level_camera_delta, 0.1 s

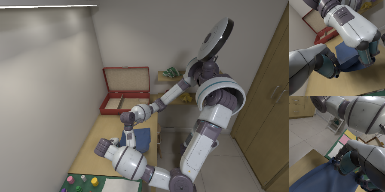R -128 874 587, 0 100 0, 3 0 -100, 0, tips 22 51 150, 30 73 154, 6 71 153. L -247 872 582, 1 100 0, 4 0 -100, 3, tips 22 -49 152, 29 -73 154, 6 -71 154. Base. Camera 1056, -3 56 83, 100 6 0

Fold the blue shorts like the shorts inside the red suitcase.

R500495512499500500499t502518493i500484494m500494497 L500495511499500500498t502476490i500517493m500508497 B500500500
